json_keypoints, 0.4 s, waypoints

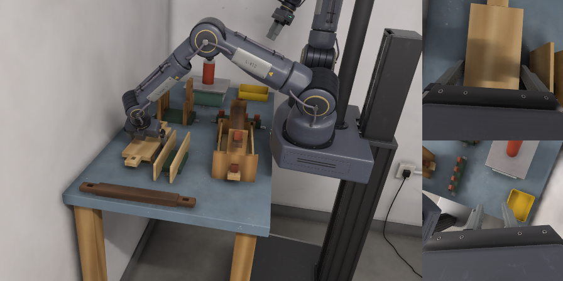R 266 -466 334, 38 22 -90, 50 -86 0, 36. L 599 135 31, 4 -54 -84, -100 -7 0, 110. Base. Camera 128 1218 647, 19 -87 -46, -97 -25 7
{"right": {"points": [221.0, -492.5, 441.9, 252.5, -442.1, 334.0, 280.5, -490.2, 334.1]}, "left": {"points": [594.6, 199.9, 131.9, 534.3, 130.5, 31.0, 664.0, 139.2, 31.3]}, "base": [0.0, 0.0, 0.000]}

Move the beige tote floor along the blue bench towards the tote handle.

{"right": {"points": [221.2, -492.4, 441.9, 252.6, -442.0, 334.0, 280.6, -490.1, 334.0]}, "left": {"points": [594.4, 199.8, 134.2, 544.3, 131.0, 33.3, 653.8, 138.4, 33.7]}}
